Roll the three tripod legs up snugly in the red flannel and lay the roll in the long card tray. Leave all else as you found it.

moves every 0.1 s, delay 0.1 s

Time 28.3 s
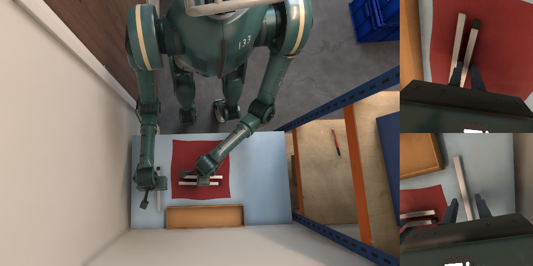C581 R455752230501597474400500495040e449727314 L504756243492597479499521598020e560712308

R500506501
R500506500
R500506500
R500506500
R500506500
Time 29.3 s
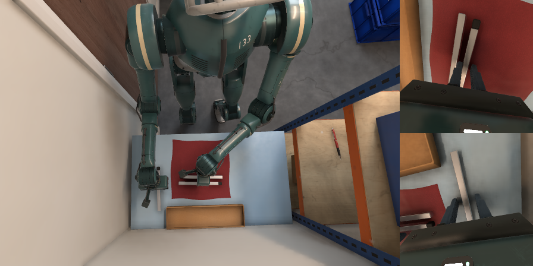C581 R455757230501597474400500495040e449727316 L504756243492597479499521598020e560712308

hold
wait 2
R500499500500500500488
R500499500500500500467
hold
hold
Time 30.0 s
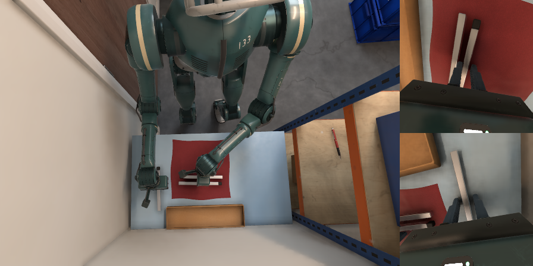C581 R455756230501597474400500495027e449727316 L504756243492597479499521598020e560712308

hold
hold
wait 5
R500499499
hold
hold
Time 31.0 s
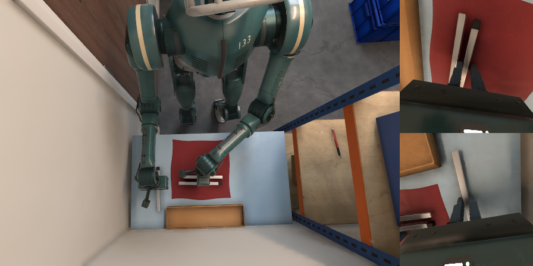C581 R455756230501597474400500495013e449727316 L504756243492597479499521598020e560712308

hold
R503485502500497500500 L505487499500495501500
R508472504500493500500 L511476497499489503500
R519475508500483500500 L520480494499481506500
R530488512500473500500 L527491492499475508500
R536496514500469500500 L531497491498471508500
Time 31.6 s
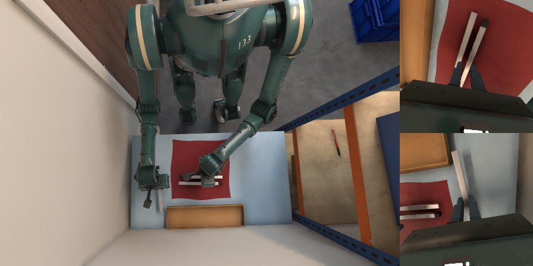C581 R459748232505597474402500482013e449726314 L509749242491597477483521596020e563712308

R537500515500468499500 L530498491498470508500
R536501516500468499500 L530498491498471508500
R535501516500468499500 L531498490498471508500
R535501516500468500500 L531498490499471508500
R535500516500468500500 L531498491499471509500
